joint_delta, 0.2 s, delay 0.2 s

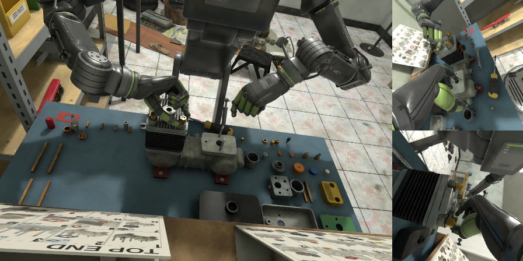R joints 54 49 -58 89 131 -74 -146, 463 -115 220, 38 75 -54, -87 48 5, 13, tips 15 27 124, 15 66 126, 6 44 75, -10 40 66, -21 39 60. L joints 40 40 -46 124 67 -77 -8, 370 73 182, 0 0 -100, -31 95 0, 39, tips 15 -10 124, 15 -84 125, 7 -43 74, -10 -40 66, -21 -39 60. Torso joints 453. Base. Camera 892 -154 662, -66 13 -74, -1 98 18

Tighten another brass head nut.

R499498500499499501500490t500506500i500493500m500500500r500500500l500500499 Lt500501501i500500500m500500499r500500499l500500500 B500500500
